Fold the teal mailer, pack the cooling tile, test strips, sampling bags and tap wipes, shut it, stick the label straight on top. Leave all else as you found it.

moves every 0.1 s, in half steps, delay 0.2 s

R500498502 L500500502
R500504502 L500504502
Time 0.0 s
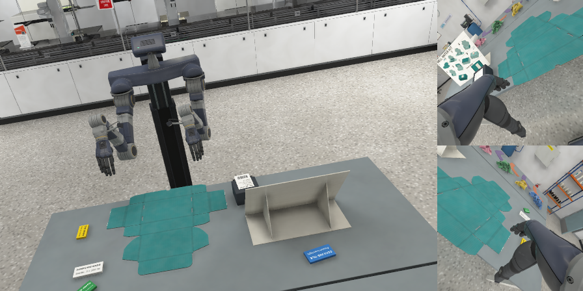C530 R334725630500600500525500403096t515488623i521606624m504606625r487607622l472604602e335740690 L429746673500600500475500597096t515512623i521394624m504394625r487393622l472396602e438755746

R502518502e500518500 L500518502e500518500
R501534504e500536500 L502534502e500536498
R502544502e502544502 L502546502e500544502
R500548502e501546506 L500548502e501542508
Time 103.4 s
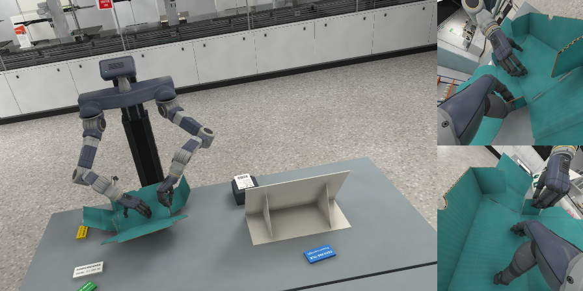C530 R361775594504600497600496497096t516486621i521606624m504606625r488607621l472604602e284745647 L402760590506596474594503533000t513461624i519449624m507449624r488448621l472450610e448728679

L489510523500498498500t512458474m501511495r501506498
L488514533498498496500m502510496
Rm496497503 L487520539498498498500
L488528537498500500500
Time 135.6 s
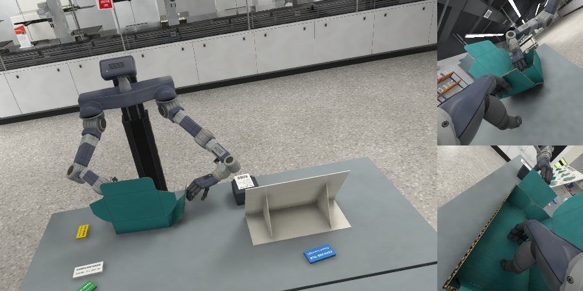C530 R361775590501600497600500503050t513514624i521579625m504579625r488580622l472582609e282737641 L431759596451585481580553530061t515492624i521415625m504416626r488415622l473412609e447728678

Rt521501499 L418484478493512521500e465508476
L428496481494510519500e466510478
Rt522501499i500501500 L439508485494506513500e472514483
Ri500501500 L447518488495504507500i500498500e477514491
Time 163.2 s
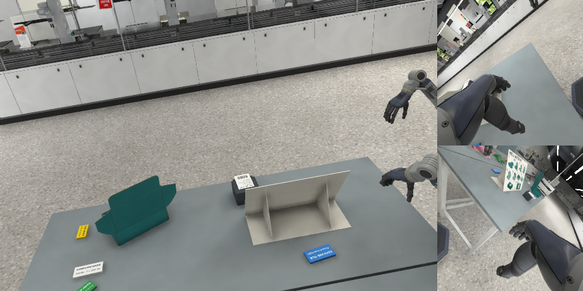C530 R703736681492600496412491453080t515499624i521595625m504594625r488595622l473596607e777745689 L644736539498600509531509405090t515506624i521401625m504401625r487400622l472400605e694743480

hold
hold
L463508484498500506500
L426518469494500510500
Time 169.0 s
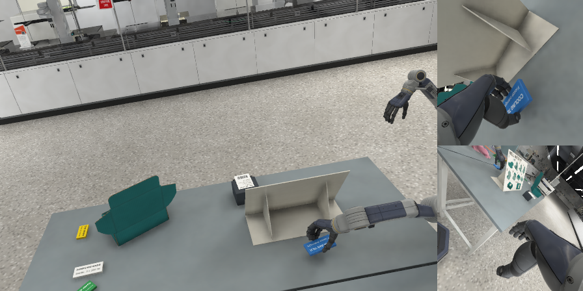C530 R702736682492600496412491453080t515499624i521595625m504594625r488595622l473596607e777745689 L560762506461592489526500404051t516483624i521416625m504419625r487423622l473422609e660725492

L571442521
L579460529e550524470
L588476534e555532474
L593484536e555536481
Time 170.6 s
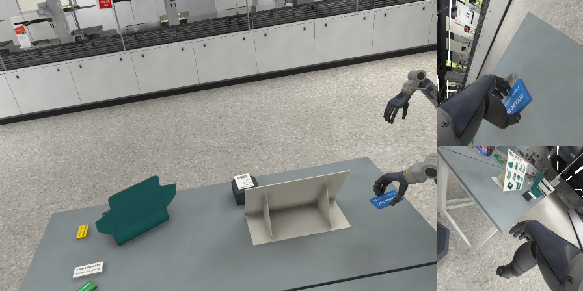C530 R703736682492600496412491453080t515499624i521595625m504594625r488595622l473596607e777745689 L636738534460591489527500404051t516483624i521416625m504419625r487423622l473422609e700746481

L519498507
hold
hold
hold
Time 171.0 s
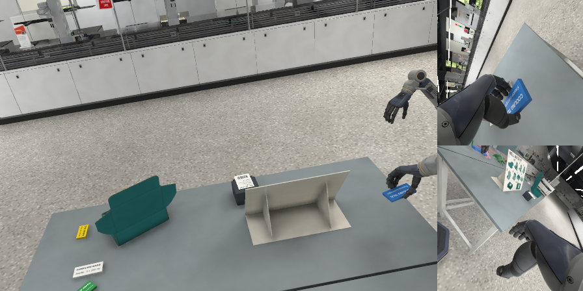C530 R703736682492600496412491453080t515499624i521595625m504594625r488595622l473596607e777745689 L645736538460591489527500404051t516483624i521416625m504419626r487423622l473422609e702746481

hold
hold
L503498497
hold
hold
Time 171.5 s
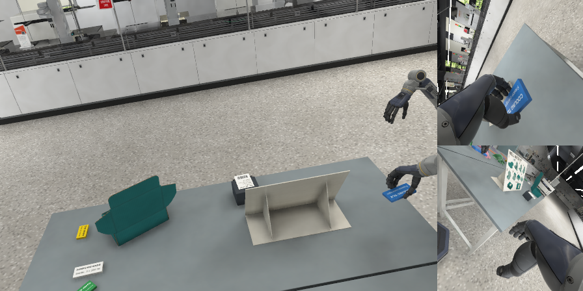C530 R703736682492600496412491453080t515499624i521595625m504594625r488595622l473596607e777745689 L645736538461591489526500404051t516483624i521416625m504419626r487423622l473422609e702746481

hold
E492501
E470503
E438506
E405510
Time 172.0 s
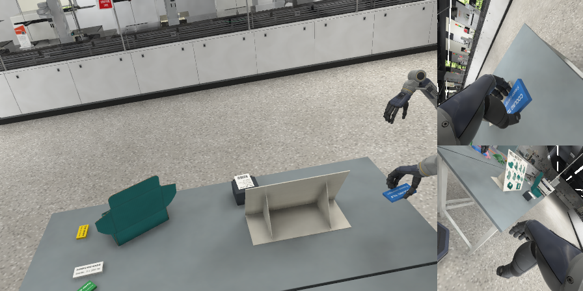C530 R703736682492600496412491453080t515499624i521595625m504594625r488595622l473596607e777745689 L645736538461591489526500404051t516483624i521416625m504419626r487423622l473422609e702746481

E380513
E368514
E370514
E387512
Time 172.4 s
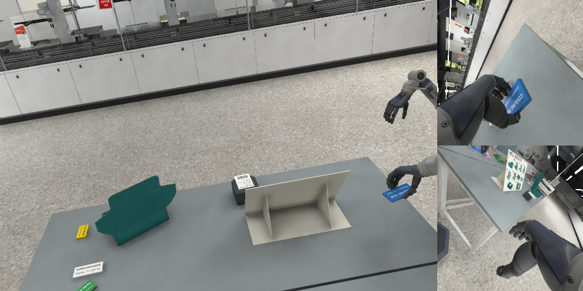C530 R703736682492600496412491453080t515499624i521595625m504594625r488595622l473596607e777745689 L645736538461591489526500404051t516483624i521416625m504419626r487423622l473422609e702746481

L502498499 E417508
hold
hold
hold
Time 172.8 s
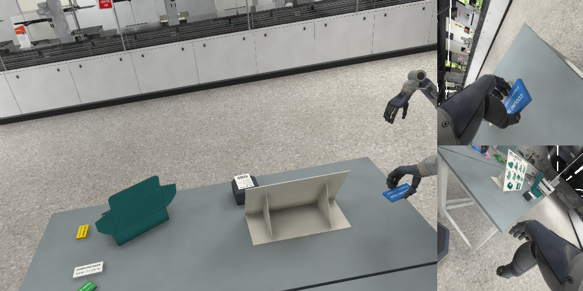C530 R703736682492600496412491453080t515499624i521595625m504594625r488595622l473596607e777745689 L645736538461591489526500404051t516483624i521416625m504419626r487423622l473422609e702746481

hold
hold
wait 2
B500499500
B501496503
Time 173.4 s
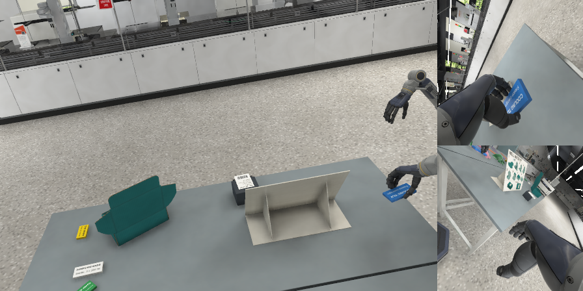C530 R703736682492600496412491453080t515499624i521595625m504594625r488595622l473596607e777745689 L645736538461591489526500404051t516483624i521416625m504419626r487423622l473422609e702746481

B503490507
B505483511
Lt503476495i498520497m501506498 B507477515
B509471518
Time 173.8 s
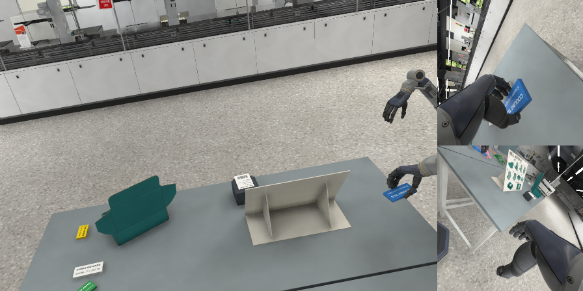C530 R701736684492600496413491451080t515499624i521595625m504594625r488595622l473596607e775745694 L646736539461591489528500404051t516483624i521416625m504419626r487423622l473422609e704746484

B510465522
L501498502 B512460526
B514455529
B515451532
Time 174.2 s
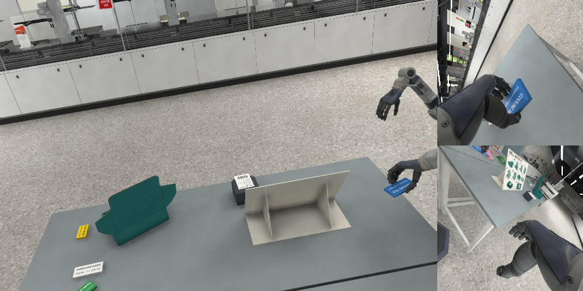C530 R695736697492600495417491445080t515499624i521595625m504594625r488595622l473596607e768745711 L650736548462591486535500406051t517484624i520417625m504420625r487423622l473422609e712746497

B517447535
B518443538
B519439540
B520437541
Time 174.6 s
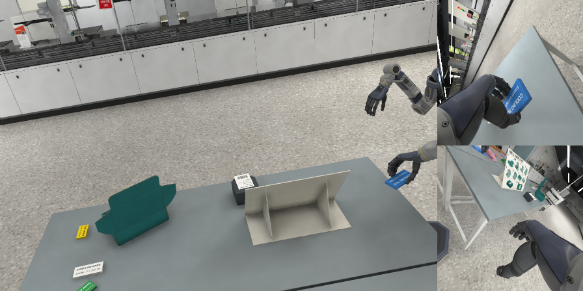C530 R684736715493600494423491437080t515499624i521595625m504594625r488595622l473596607e756745737 L656736562464591482545500411051t517484624i520417625m504420625r487423622l473422609e722746518

B521435542
Lt500476495i499519498m501505500 B521434543
B522433544
B522433544
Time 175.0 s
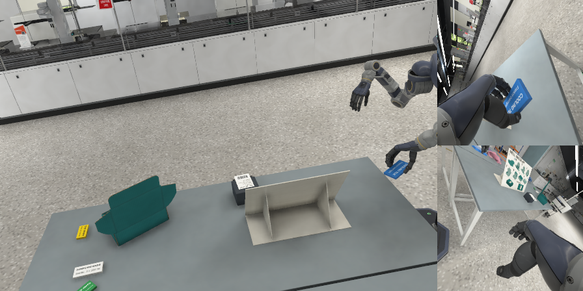C530 R669736735494600493432491427080t515499624i521595625m504594625r488595622l473596607e736745766 L660736580466591477556500417051t517484624i520417625m504420625r487423622l473422609e732746545

B521433544
B521434543
B521436542
B520438540
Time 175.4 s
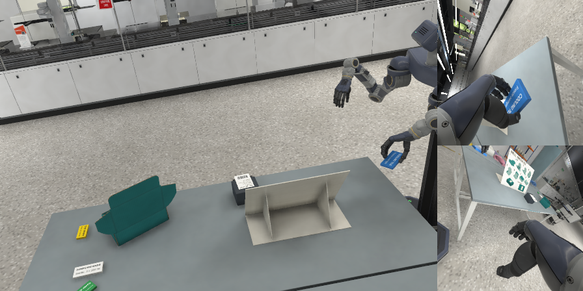C530 R649736754495600492443491418080t515499624i521595625m504594625r488595622l473596607e712745794 L662736599470591473567500426051t516483624i520416626m505419625r487423622l473422609e738746574

B519440539
B518444537
B516448535
B515451532
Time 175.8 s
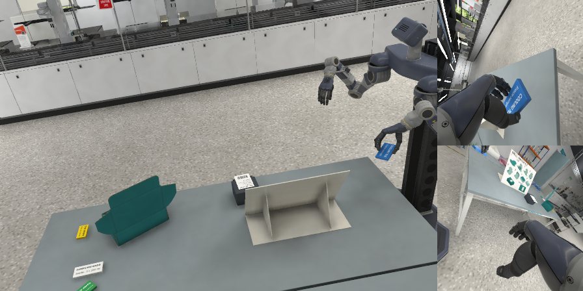C530 R630736769496600492453491412080t515499624i521595625m504594625r488595622l473596607e688745815 L662736617473591469576500434051t516483624i520416626m505419626r487423622l473422609e740746600

B513456528
B512461525
B510467522
B508472518
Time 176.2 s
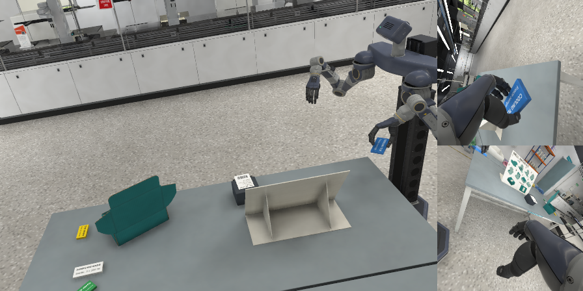C530 R615736778497600491461491408080t515499624i521595625m504594625r488595622l473596607e668745829 L660736629476591467581500442051t516483624i520416626m505419626r487423622l473422609e740746620

B506478514
B505484510
B503491506
hold
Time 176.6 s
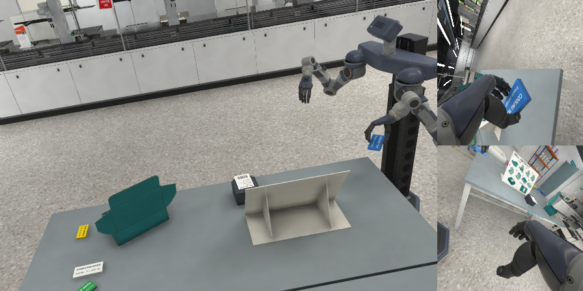C530 R607736782497600491466491407080t515499624i521595625m504594625r488595622l473596607e657745836 L659736636478591466584500445051t516483624i520416626m505419626r487423622l473422609e739746630

B502498502
B506495505
B511491508
B515488511
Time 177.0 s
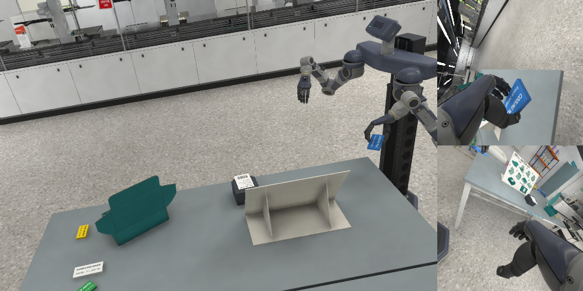C530 R605735781497600492467491406080t515499624i521595625m504594625r488595622l473596607e654745836 L659736635478591466584500446051t516483624i520416626m505419626r487423622l473422609e738746632

B519485515
B523481518
B527478520
B530476523
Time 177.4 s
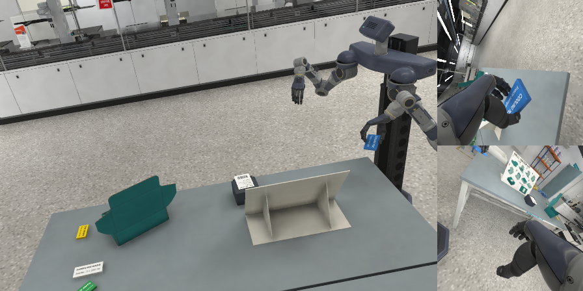C530 R593736780497600491471491405080t515499624i521595625m504594625r488595622l473596607e640745837 L653736637480591465587500450051t516483624i520416626m505419626r487423622l473422609e733746636

B534474526
B538471528
B541469530
B543467533
